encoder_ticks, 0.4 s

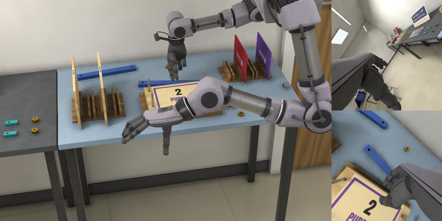R joints -18 21 101 24 -83 89, 290 -350 79, -5 64 -76, 7 -76 -65, 30, tips 15 24 124, 23 70 126, 5 69 125, -11 40 66, -27 38 60. L joints -20 18 130 0 -50 0, 432 342 310, 41 23 -89, -91 21 -36, 96, tips 15 12 123, 26 -105 124, 5 -106 125, -16 -106 122, -40 -102 103. Torso joints 658. Base. Camera 445 1501 1264, -5 -81 -59, -100 8 -3
1848,2288,3201,2316,1103,3059,30,15,24,124,23,70,126,5,69,125,-11,40,66,-27,38,60,1818,2253,3528,2048,1482,2047,96,15,12,123,26,-105,124,5,-106,125,-16,-106,122,-40,-102,103,658,0,0,2048

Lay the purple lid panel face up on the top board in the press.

1818,2358,3317,2375,1038,3125,31,15,24,124,22,70,125,5,69,125,-11,40,66,-27,38,59,1819,2253,3528,2048,1482,2048,96,15,12,123,26,-105,124,5,-106,125,-16,-106,122,-40,-102,103,658,0,0,2048
